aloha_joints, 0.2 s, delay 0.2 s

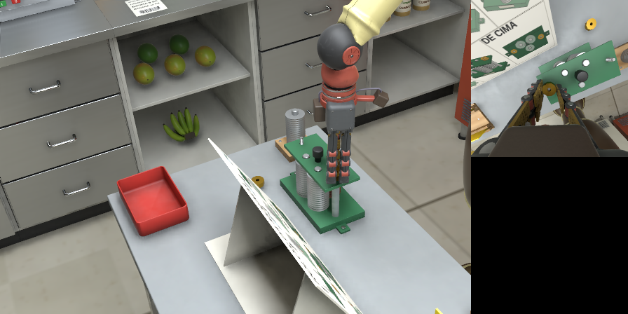R joints 5 13 31 90 0 45 22, 601 -54 146, 2 0 -100, -46 -89 -1, 29. Torso joints 260. Base. Camera 1193 796 968, -32 -73 -60, -88 46 -9
[0.091, 0.220, 0.545, 1.567, -0.004, 0.785, 0.385, 0.22, 0.260, 0.000, 0.000, 0.000]

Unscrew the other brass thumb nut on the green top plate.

[0.090, 0.222, 0.543, 1.565, 0.002, 0.796, -0.492, 0.16, 0.260, 0.000, 0.000, 0.000]
